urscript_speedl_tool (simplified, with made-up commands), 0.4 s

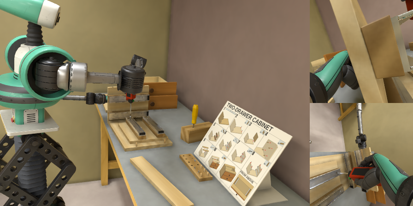R -117 422 1539, 23 91 33, -85 3 52, 36, tips 16 19 125, 21 70 125, 4 70 125, -12 69 122, -28 64 109. L -149 559 1719, 75 65 10, -52 68 -51, 10, tips 17 -29 106, 18 -65 108, 7 -44 74, -10 -40 66, -21 -39 60. Base. Camera 646, 2 30 95, 100 -5 0

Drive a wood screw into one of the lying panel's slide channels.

right: speedl(in_tool([0.001, 0.000, 0.005, 0.00, 0.00, 0.00]), a=5)
right: rq_move(200)
right: set_thumb([0.000, 0.000, 0.000])
right: set_index([0.000, 0.000, 0.000])
right: set_middle([0.000, 0.000, 0.000])
right: set_ring([0.000, 0.000, 0.000])
right: set_little([0.000, 0.000, 0.000])
left: speedl(in_tool([0.000, 0.000, 0.000, 0.00, 0.00, 0.00]), a=5)
left: rq_move(228)
left: set_thumb([0.000, 0.000, 0.000])
left: set_index([0.000, 0.000, 0.000])
left: set_middle([0.000, 0.000, 0.000])
left: set_ring([0.000, 0.000, 0.000])
left: set_little([0.000, 0.000, 0.000])
set_base([0.000, 0.000, 0.000])
